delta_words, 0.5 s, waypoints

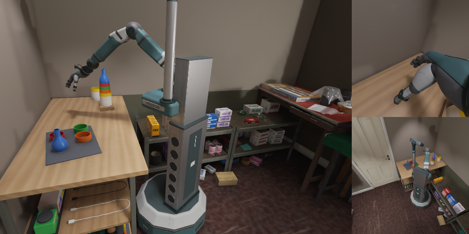R -693 391 1309, -35 87 -36, -73 -1 68, 96, tips 15 -12 123, 21 105 124, 4 105 125. Base. Camera 1403, 2 40 92, 100 -6 0

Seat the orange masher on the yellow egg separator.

R right 75 down 47 near 174 ccw 15t500499500i500500500m500500500 B500500500
